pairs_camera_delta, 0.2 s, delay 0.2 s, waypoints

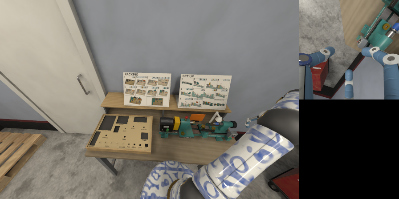R 641 179 599, 0 74 67, 7 -67 74, 61, tips 0 -41 147, 32 19 147, -32 19 147. Base. Head 4 42. Camera 810, 0 -74 -67

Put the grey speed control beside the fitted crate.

position x=+4 y=+41 z=+112 rotation rx=+0.3 ry=-0.2 rz=-0.8 grip=+3 thumb thumb_x=+0 thumb_y=+1 thumb_z=-1 index index_x=+2 index_y=+1 index_z=+1 middle middle_x=-2 middle_y=+1 middle_z=+0 | base forward=+0 left=+0 turn_left=+0.0 | head pan=-0.2 tilt=+0.0
